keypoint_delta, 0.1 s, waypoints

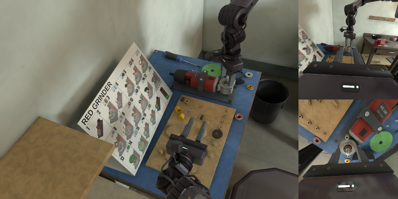R 231 803 784, 0 100 0, -33 0 94, 50. L 70 685 481, 43 0 90, 90 0 -43, 30. Base. Camera 898, -9 75 66, 99 12 0

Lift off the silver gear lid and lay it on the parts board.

R501510499498501501499500501 L500500499500500500500500501 B500500500
